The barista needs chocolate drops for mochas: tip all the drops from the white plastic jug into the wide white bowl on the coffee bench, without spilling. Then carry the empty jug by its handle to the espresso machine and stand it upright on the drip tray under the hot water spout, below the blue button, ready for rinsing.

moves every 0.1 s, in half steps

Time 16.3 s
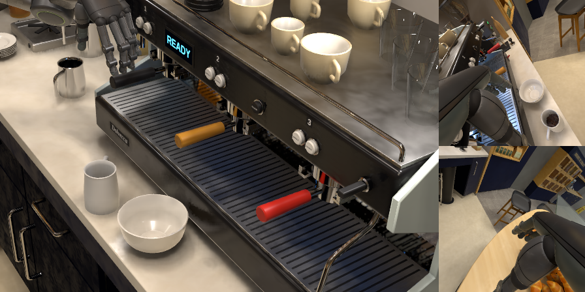C533 R243665463500600500565500424114t518487647i525624648m505625649r485625645l467623622e158663488 L443674593500600500435500576114t518513647i525376648m505376649r485375645l467377622e405676673

R497498503 L497498503
L493512498503502494500t500497501i500504501m500504500r500504500l500503501
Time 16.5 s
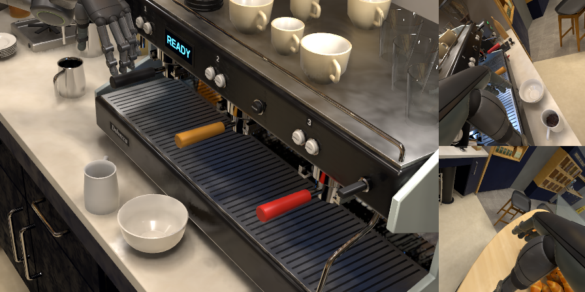C533 R243665463500600500565500424114t518487647i525624648m505625649r485625645l467623622e158663488 L443674593500600500435500576114t518513647i525376648m505376649r485375645l467377622e405676673

L489532491508504488500t500495501i500505501m500505500r500505500l500503502
L481560482513506479500i500505500m500505500r500505500l500504502
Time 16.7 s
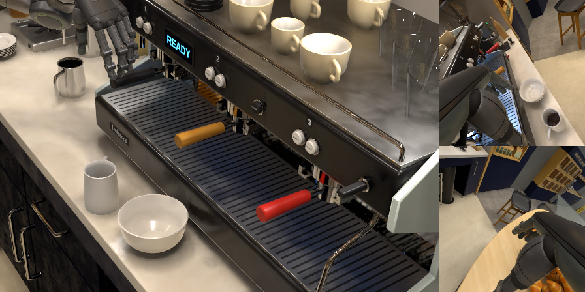C533 R243665463500600500565500424114t518487647i525624648m505625649r485625645l467623622e158663488 L442677593504600503436501577111t518509648i525381650m505380649r485379645l466380624e404678672

L475584474519508471500t500495500i500504500m500505500r500505500l500505503
L470600468522510465500t500495500i500504500m500505500r500505500l501500500
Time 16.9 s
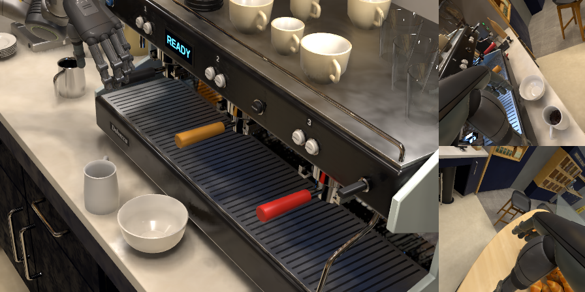C533 R243665463500600500565500424114t518487647i525624648m505625649r485625645l467623622e158663488 L441685590513599508438502579105t518506648i525383649m505383649r485382645l467383625e402685669

L467606468524512464500t500488502i500505501l500501501
L466608469525512463500t500499500i500501500m500501500
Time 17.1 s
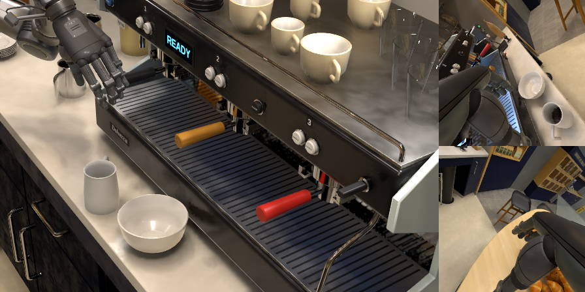C533 R243665463500600500565500424114t518487647i525624648m505625649r485625645l467623622e158663488 L439694588524596514441502581096t518499649i525386650m505385649r485384645l467383625e397695664

L464608470525510463500t500495500i500502500m500502500l500502501
L464608470524510461500t500486501i500507501m500505500
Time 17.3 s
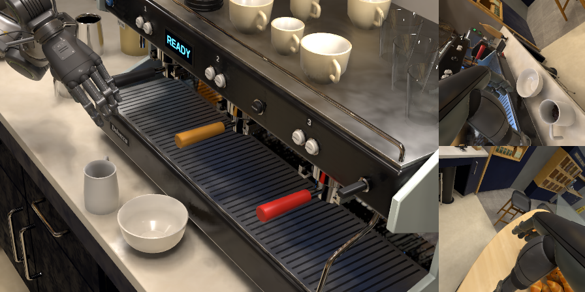C533 R243665463500600500565500424114t518487647i525624648m505625649r485625645l467623622e158663488 L436703585534592520444503583095t518499649i525387650m505386649r485384645l467383626e391706659

L463610469524510461500t500499500i500501500m500501500
L463610469524510461500t500508499i500497499m500498500
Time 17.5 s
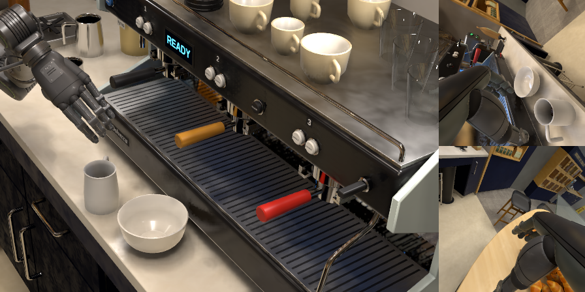C533 R243665463500600500565500424114t518487647i525624648m505625649r485625645l467623622e158663488 L434712582545586525447503585088t518494649i525389650m505387649r485384645l467384626e381717653

L463610469524510461500m500497500
L466604472524510464500
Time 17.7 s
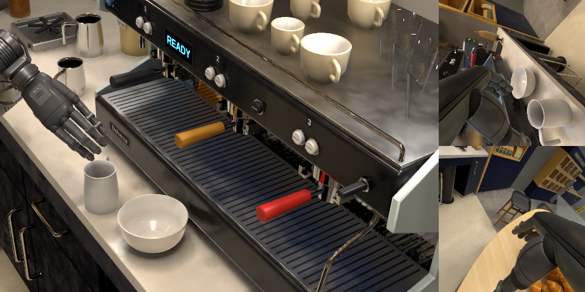C533 R243665463500600500565500424114t518487647i525624648m505625649r485625645l467623622e158663488 L431721580554579529449503586099t518502648i525386649m505385649r485384645l467384626e369728649

L470594476524510467500
L479580484521510472500
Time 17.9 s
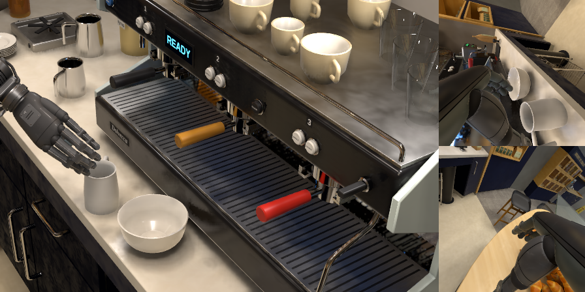C533 R243665463500600500565500424114t518487647i525624648m505625649r485625645l467623622e158663488 L429728578562571533452501588100t518503648i525386649m505385649r485384645l467384626e358736645

L490568493516508479500
L499548499509506486500
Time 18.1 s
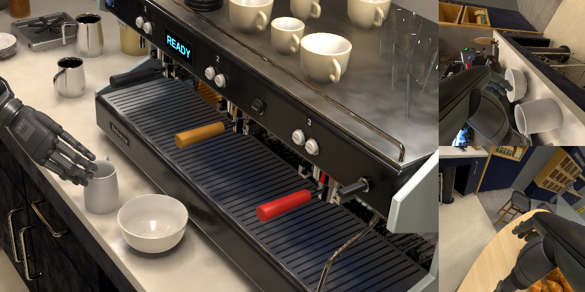C533 R243665463500600500565500424114t518487647i525624648m505625649r485625645l467623622e158663488 L429734577567566535454500589100t518503648i525386649m505385649r485384645l467384626e350740644

L503528503
hold
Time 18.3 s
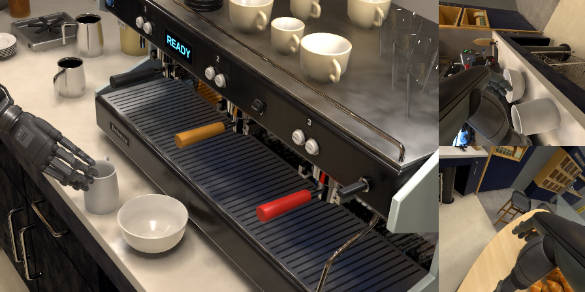C533 R243665463500600500565500424114t518487647i525624648m505625649r485625645l467623622e158663488 L429736577568564535455500589100t518503648i525386649m505385649r485384645l467384626e347742645

L500502503
hold
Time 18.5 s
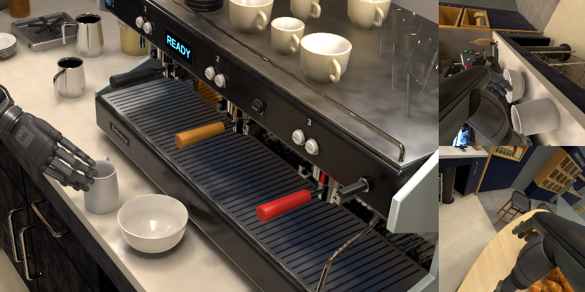C533 R243665463500600500565500424114t518487647i525624648m505625649r485625645l467623622e158663488 L429736577568564535455500589100t518503648i525386649m505385649r485384645l467384626e347742645

hold
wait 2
L503498506
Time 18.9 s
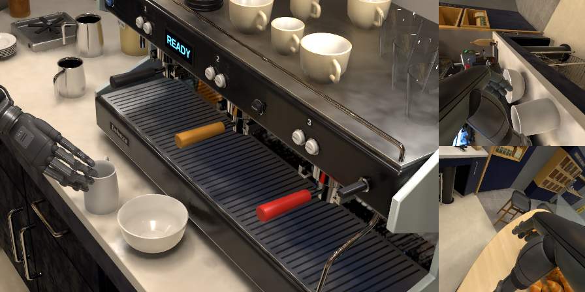C533 R243665463500600500565500424114t518487647i525624648m505625649r485625645l467623622e158663488 L429736577568564535455500589100t518503648i525386649m505385649r485384645l467384626e347742645

hold
hold
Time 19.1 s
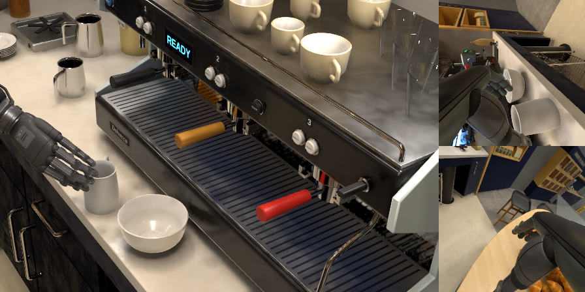C533 R243665463500600500565500424114t518487647i525624648m505625649r485625645l467623622e158663488 L429736577568564535455500589100t518503648i525386649m505385649r485384645l467384626e347742645

L500498506
hold
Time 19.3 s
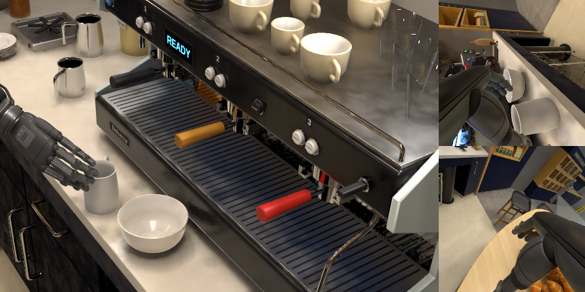C533 R243665463500600500565500424114t518487647i525624648m505625649r485625645l467623622e158663488 L429736577568564535455500589100t518503648i525386649m505385649r485384645l467384626e347742646

hold
L500498503
L503502503
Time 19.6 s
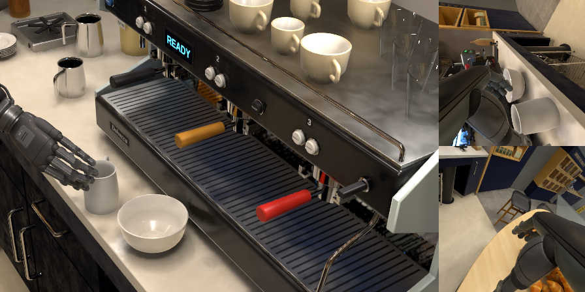C533 R243665463500600500565500424114t518487647i525624648m505625649r485625645l467623622e158663488 L429736578568564535455500589100t518503648i525386649m505385649r485384645l467384626e347742646

L515514510
L529526517
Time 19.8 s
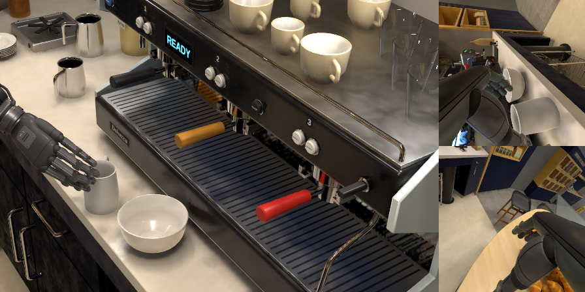C533 R243665463500600500565500424114t518487647i525624648m505625649r485625645l467623622e158663488 L430737578568564535455500589100t518503648i525386649m505385649r485384645l467384626e347742646

L540536523
L543540523
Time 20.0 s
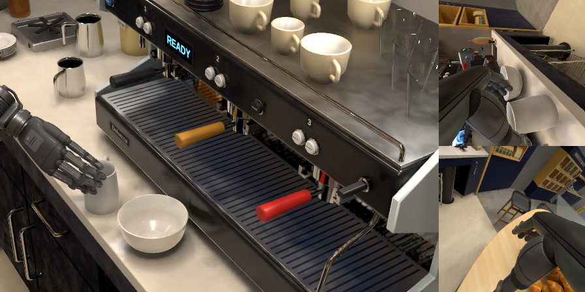C533 R243665463500600500565500424114t518487647i525624648m505625649r485625645l467623622e158663488 L434741580568564535455500589100t518503648i525386649m505385649r485384645l467384626e349742649

L543540523
L539538521t500498500i500503500m500502500r500502500l500501501
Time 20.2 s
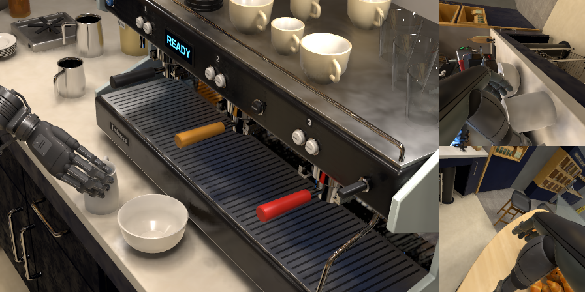C533 R243665463500600500565500424114t518487647i525624648m505625649r485625645l467623622e158663488 L437744581568564535455500589100t518503648i525386649m505385649r485384645l467384626e351742652

L533530518t500499500i500502500m500501500r500504500l500503501
L525522515t500495501i500504501m500502500r500504500l500503501
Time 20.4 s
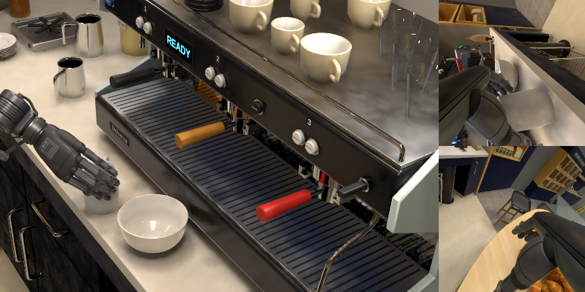C533 R243665463500600500565500424114t518487647i525624648m505625649r485625645l467623622e158663488 L440747583568564535455500589097t518502648i525388649m505386649r485387645l468389628e352741654

L515514510t500499500i500502500m500502500r500501500
L507506507t500499500i500502500m500501500r500501500
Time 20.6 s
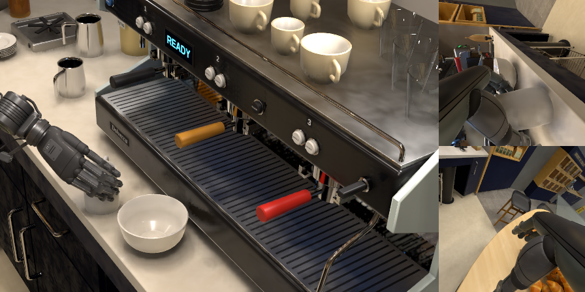C533 R243665463500600500565500424114t518487647i525624648m505625649r485625645l467623622e158663488 L441748583568564535455500589094t518500649i525390649m505388649r485388645l468391629e353741655

Lt500494500i500504500m500502500
Lt500501500i500501500r500502500l499503501
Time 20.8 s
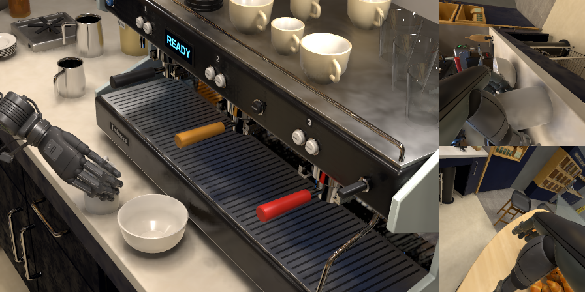C533 R243665463500600500565500424114t518487647i525624648m505625649r485625645l467623622e158663488 L441748583568564535455500589090t518497649i525392649m505388649r485389645l468392629e353741656

Lt500498500i500504500m500505500r500505500l499506501
Lt500498499i500504500m500505500r500505500l499504500
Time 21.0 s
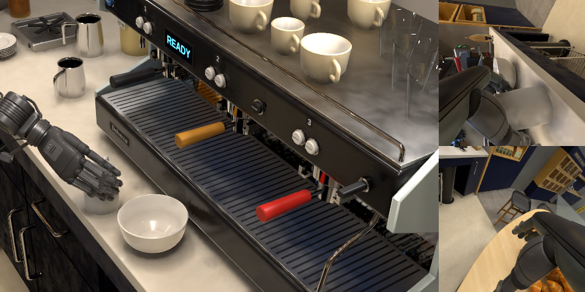C533 R243665463500600500565500424114t518487647i525624648m505625649r485625645l467623622e158663488 L441748583568564535455500589088t518498649i525393649m505391649r485392645l468399631e353741656

Lt500498499i500505500m500505500r500505500l499500499
Lt500497500i500505500m500505500r500505500l499497498
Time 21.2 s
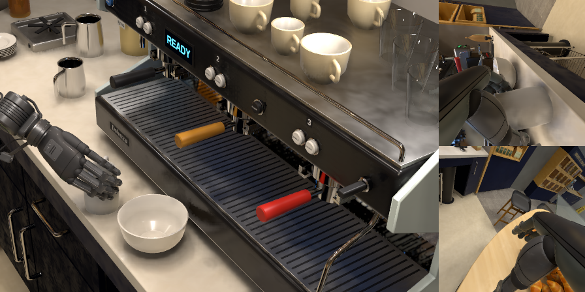C533 R243665463500600500565500424114t518487647i525624648m505625649r485625645l467623622e158663488 L441748583568564535455500589083t518496648i525397649m505394649r485395645l468401632e353741656

Lt500495500i500505500m500505500r500505500l499496498
Lt500494500i500505500m500505500r500505500l499492498
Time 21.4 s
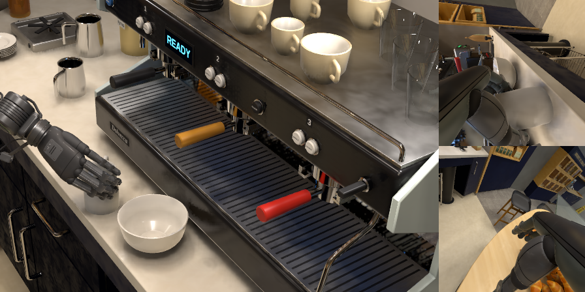C533 R243665463500600500565500424114t518487647i525624648m505625649r485625645l467623622e158663488 L441748583568564535455500589077t518493648i525399649m505398649r485398645l468401632e353741656

Li500499500m500505500r500505500l499491498
Lt500495500i500498500m500505500r500505500
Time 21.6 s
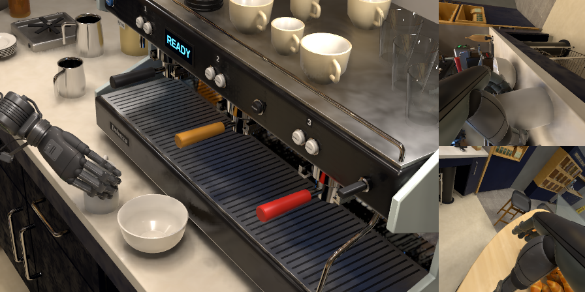C533 R243665463500600500565500424114t518487647i525624648m505625649r485625645l467623622e158663488 L441748583568564535455500589073t518491648i525399649m505401649r485401645l467395630e353741656

Lt500499500m500505500r500505500
Lm500505500r500505500
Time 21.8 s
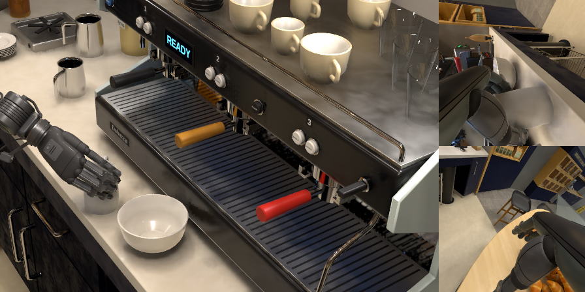C533 R243665463500600500565500424114t518487647i525624648m505625649r485625645l467623622e158663488 L441748584568564535455500589071t518489648i525398649m505404649r485404645l467395630e353741656

Lm500505500r500505500
Lt500496500i500502500m500501500r500501500
Lt500489500i500505500m500501500
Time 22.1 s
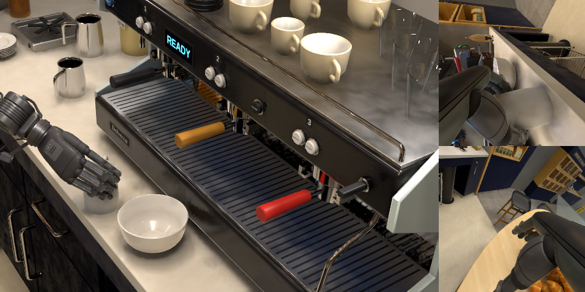C533 R243665463500600500565500424114t518487647i525624648m505625649r485625645l467623622e158663488 L442748583568564535455500589070t518489648i525399649m505405649r485407645l467395630e353741656

Lt500483499i500508500m500502499l500499500
Lt500483499i500508500m500504499
Lt500484499i500510500m500507499r500501500
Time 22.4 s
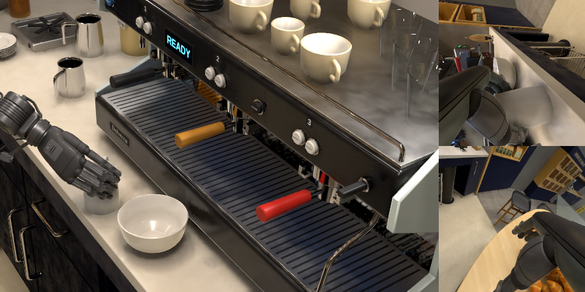C533 R243665463500600500565500424114t518487647i525624648m505625649r485625645l467623622e158663488 L441748584568564535455500589067t518486648i525399649m505404649r485406645l467394630e353741656

L500494503m500508499
L500488503
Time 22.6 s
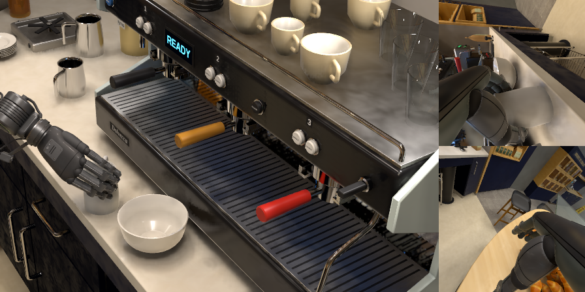C533 R243665463500600500565500424114t518487647i525624648m505625649r485625645l467623622e158663488 L441748583568564535455500589067t518486648i525400650m505405649r485407645l467394630e353741656

L500480503t501484498r500501500
L500476503
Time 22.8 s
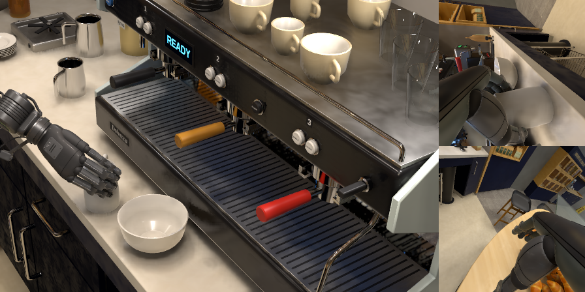C533 R243665463500600500565500424114t518487647i525624648m505625649r485625645l467623622e158663488 L442746584568564535455500589066t519486648i525400650m505405649r485408645l467394630e353741656

L500480503
hold
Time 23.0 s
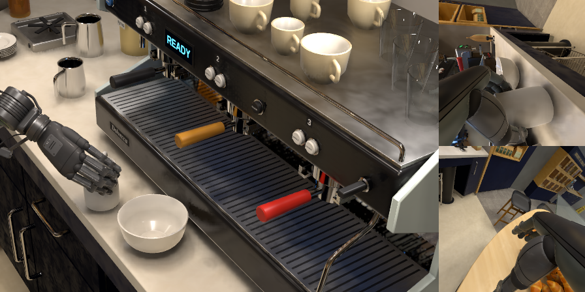C533 R243665463500600500565500424114t518487647i525624648m505625649r485625645l467623622e158663488 L442745584568564535455500589066t519486648i525400650m505405649r485408645l467394630e354741655

L499494501
hold
hold
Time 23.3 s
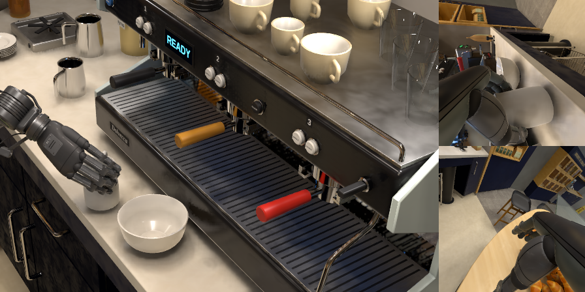C533 R243665463500600500565500424114t518487647i525624648m505625649r485625645l467623622e158663488 L441745583568564535455500589066t519486648i525400650m505405649r485408645l467394630e354740655

hold
L500498503
L500496500t499482498i499511499
L502490490497496506500t499480498i499512499
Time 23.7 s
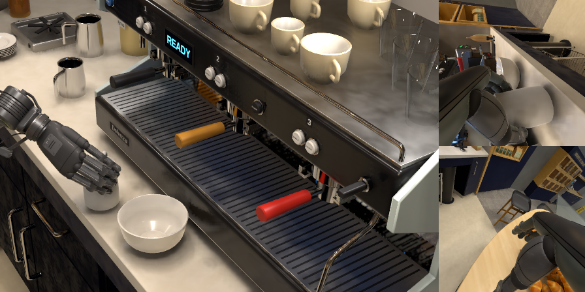C533 R243665463500600500565500424114t518487647i525624648m505625649r485625645l467623622e158663488 L441745583568564535455500589066t519486648i525400650m505405649r485408645l467394630e354740655

L502482476492490512500
R500498503 L503476462487482521500t500480498
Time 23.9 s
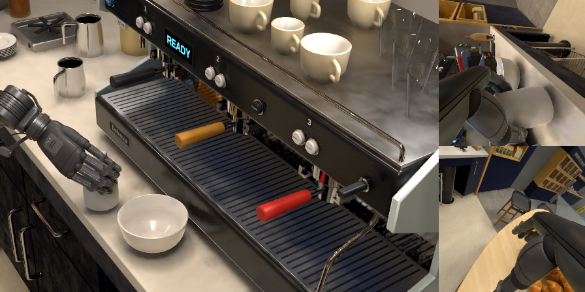C533 R243665463500600500565500424114t518487647i525624648m505625649r485625645l467623622e158663488 L442744582566567535453500588066t518486648i525400649m505405649r485408645l467394630e356739653

L503472453482478525500
L505470449478474526500
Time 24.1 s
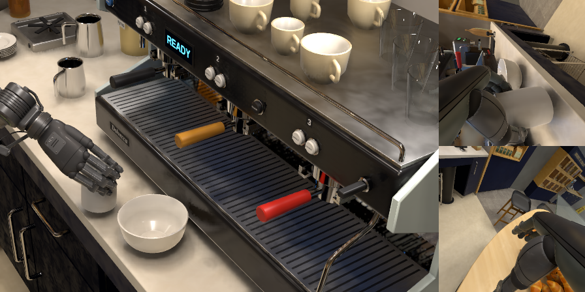C533 R243665463500600500565500424114t518487647i525624648m505625649r485625645l467623622e158663488 L442742578559573536447501585066t518486648i525400649m505405649r485408645l467394630e359736648

L506466451475472526500
L506462451475472526500
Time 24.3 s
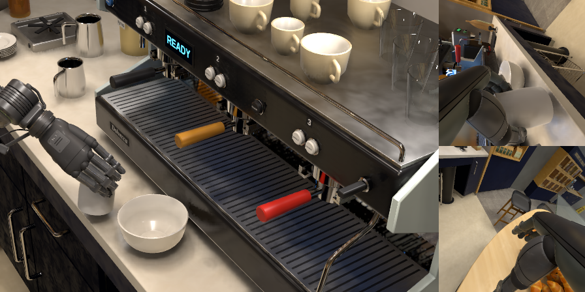C533 R243665463500600500565500424114t518487647i525624648m505625649r485625645l467623622e158663488 L442740573550579535441502580066t518486648i525400649m505405649r485408645l467394630e362732643

L507460455474470525500
L509458456472470523500
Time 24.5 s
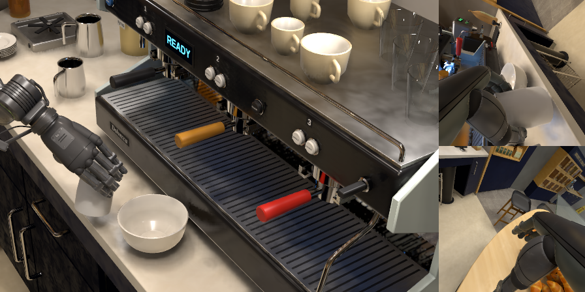C533 R243665463500600500565500424114t518487647i525624648m505625649r485625645l467623622e158663488 L442738570543584533435503576066t518486648i525400649m505405649r485408645l467394630e366727638

L510456458471470522500
L511454459472470520500
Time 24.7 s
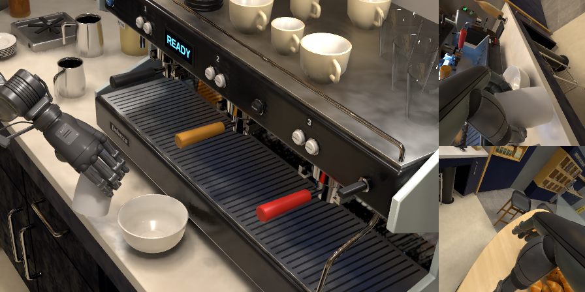C533 R243665463500600500565500424114t518487647i525624648m505625649r485625645l467623622e158663488 L442735566535589530429504570066t518486648i525400649m505405649r485408645l467394630e369723634

L513454461471470519500
L517454462470468517500
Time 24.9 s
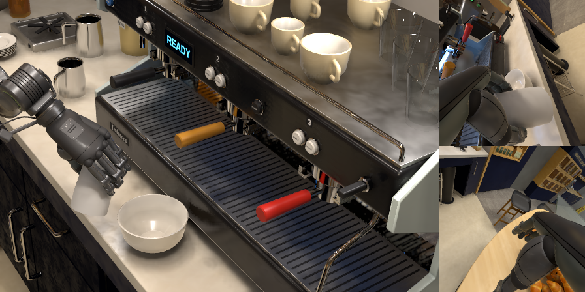C533 R243665463500600500565500424114t518487647i525624648m505625649r485625645l467623622e158663488 L443731561525594524421505561066t518486648i525400649m505405649r485408645l467394630e372719631

L520456463470468514500
L524458464470468512500
